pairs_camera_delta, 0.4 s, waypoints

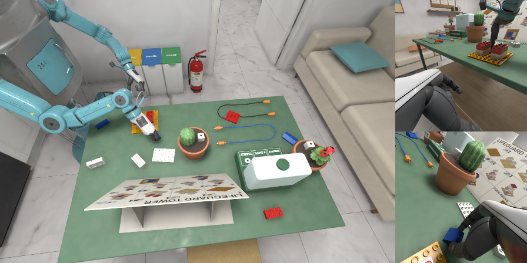R -201 19 846, 12 47 87, 59 67 -45, 14, tips 15 27 124, 15 68 125, 6 44 67. L -356 -212 1037, -19 91 36, -96 -26 14, 46, tips 15 -5 124, 15 -89 125, 6 -43 74. Base. Camera 756, 1 -52 -85

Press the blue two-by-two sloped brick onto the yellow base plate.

R: position x=-5 y=-24 z=-23 rotation rx=+0.4 ry=-1.8 rz=-2.4 grip=-14 thumb thumb_x=+1 thumb_y=+11 thumb_z=-3 index index_x=+2 index_y=-12 index_z=-3 middle middle_x=+0 middle_y=+0 middle_z=-3 | L: position x=+0 y=+0 z=+0 grip=-1 thumb thumb_x=+0 thumb_y=+0 thumb_z=+0 middle middle_x=+0 middle_y=+0 middle_z=+0
